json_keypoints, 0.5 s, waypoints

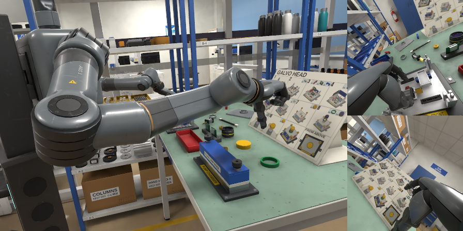R 456 -539 193, 56 -10 -82, 81 -14 57, 71, tips 17 -13 122, 29 105 124, 6 44 79, -13 40 70. L 575 37 82, -8 -11 -99, -96 28 4, 23, tips 17 -19 124, 26 -73 125, 6 -43 75, -13 -40 67. Base. Camera -175 -795 377, 64 71 -28, 72 -69 -8
{"right": {"points": [388.6, -526.4, 291.8, 418.6, -532.7, 167.1, 492.5, -545.2, 218.8], "thumb": [16.9, -12.9, 121.9], "index": [29.0, 104.9, 123.5], "middle": [5.6, 44.4, 79.3], "ring": [-13.0, 40.2, 70.1]}, "left": {"points": [584.1, 50.7, 200.4, 554.4, 43.2, 82.4, 595.5, 31.3, 80.6], "thumb": [16.7, -19.0, 123.8], "index": [25.9, -73.2, 125.2], "middle": [5.6, -43.4, 75.0], "ring": [-13.1, -40.0, 66.7]}, "base": [0.0, 0.0, 0.000]}

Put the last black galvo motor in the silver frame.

{"right": {"points": [400.4, -509.7, 287.9, 435.7, -516.0, 168.0, 494.9, -524.0, 207.0], "thumb": [16.9, -0.8, 123.9], "index": [27.5, 87.7, 125.1], "middle": [5.6, 43.7, 75.2], "ring": [-12.6, 39.9, 67.5]}, "left": {"points": [581.3, 48.2, 233.8, 553.6, 48.0, 115.2, 594.4, 36.1, 113.3], "thumb": [16.9, -18.9, 123.8], "index": [26.4, -73.5, 125.4], "middle": [5.6, -43.4, 75.1], "ring": [-13.3, -40.0, 65.9]}, "base": [-0.2, 0.0, 0.000]}
